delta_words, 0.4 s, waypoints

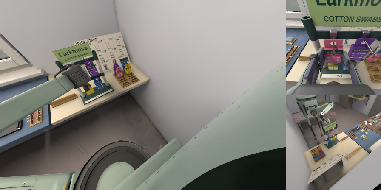R -377 357 449, -53 50 69, 79 0 61, 51. Base. Camera 591, 0 77 63, 100 0 0

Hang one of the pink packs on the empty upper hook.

R left 5 down 4 away 7 tipaway 0 close 2
